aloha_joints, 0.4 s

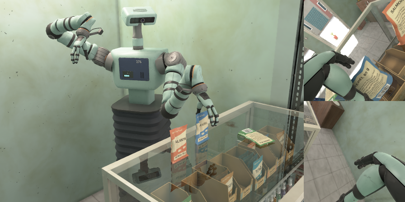R joints 120 72 -74 121 -117 106 -137, 372 -137 322, 0 0 -100, 100 0 0, 81, tips 13 -10 103, 18 89 104, 3 90 105. L joints 44 7 44 110 19 -137 49, 438 481 98, 0 0 -100, -61 -79 0, 81, tips 13 9 104, 18 -88 104, 3 -88 105. Torso joints 454. Camera 1504 662 530, -89 -34 -31, -35 94 -3
[0.773, 0.126, 0.773, 1.921, 0.326, -2.389, 0.863, 1.00, 0.013, 0.009, 0.104, 0.018, -0.088, 0.104, 0.003, -0.088, 0.105, 2.100, 1.263, -1.300, 2.119, -2.045, 1.851, -2.391, 1.00, 0.013, -0.010, 0.103, 0.018, 0.089, 0.104, 0.003, 0.090, 0.105, 0.454]

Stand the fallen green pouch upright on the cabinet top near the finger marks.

[0.839, 0.138, 0.797, 1.918, 0.319, -2.443, 0.851, 1.00, 0.013, 0.009, 0.104, 0.018, -0.088, 0.104, 0.003, -0.088, 0.105, 2.099, 1.263, -1.300, 2.118, -2.045, 1.851, -2.391, 1.00, 0.013, -0.010, 0.103, 0.018, 0.089, 0.104, 0.003, 0.090, 0.105, 0.454]
